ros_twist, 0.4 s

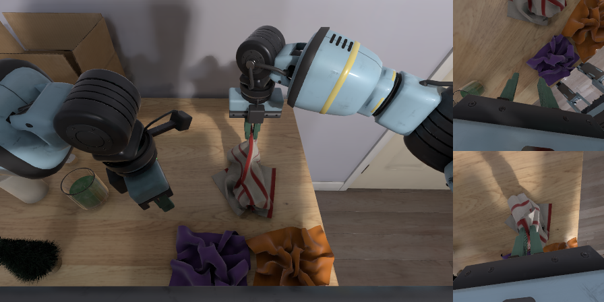R 550 -62 938, 0 0 -100, -1 -100 0, 8. L 364 118 973, 5 -8 -100, -87 -49 0, 40. Base. Head 0 52. Camera 171 0 1344, 62 0 -78, 0 -100 0

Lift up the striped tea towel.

right_twist: {linear: {x: -0.104, y: 0.005, z: -0.010}, angular: {x: 0.00, y: 0.00, z: 0.00}}
right_gripper: {position: 0.008}
left_twist: {linear: {x: 0.000, y: 0.000, z: 0.000}, angular: {x: 0.00, y: 0.00, z: 0.00}}
left_gripper: {position: 0.040}
cmd_vel: {linear: {x: 0.000, y: 0.000}, angular: {z: 0.000}}
head: {pan: 0.00, tilt: 0.00}
